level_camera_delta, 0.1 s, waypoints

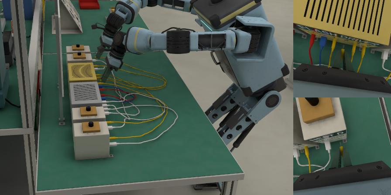R -217 818 2092, -41 91 -8, -18 1 98, 8. L -162 818 1801, -42 90 -9, -20 1 98, 8. Base. Camera 868, 2 45 89, 100 -5 0

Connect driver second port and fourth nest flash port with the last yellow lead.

R485500497500500500492 L487500500500500500492 B500500500
